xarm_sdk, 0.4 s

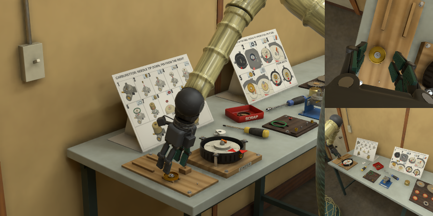R 653 76 68, 31 -3 -95, -9 -100 0, 65. Camera -315 1297 809, 60 -73 -34, -77 -63 -1
arm.set_servo_cartesian([652.8, 76.1, 68.0, -180.0, -18.0, -5.2])
arm.set_gripper_position(492)

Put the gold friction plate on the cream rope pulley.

arm.set_servo_cartesian([653.0, 76.0, 64.5, -179.9, -18.1, -5.2])
